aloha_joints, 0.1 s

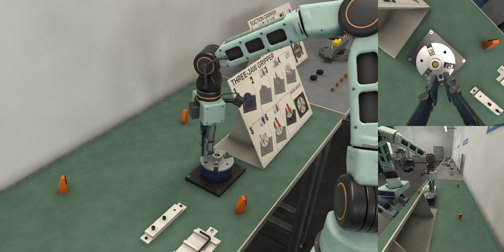R joints 60 30 64 109 150 -61 141, 464 -75 950, 0 0 -100, -83 56 0, 16. Torso joints 295. Base. Camera -5 614 1573, 51 -67 -54, -79 -61 0
[1.044, 0.517, 1.109, 1.899, 2.611, -1.060, 2.453, 0.11, 0.295, 0.000, 0.000, 0.000]

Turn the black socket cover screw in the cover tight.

[1.104, 0.592, 1.221, 1.897, 2.516, -1.107, 2.038, 0.11, 0.295, 0.000, 0.000, 0.000]
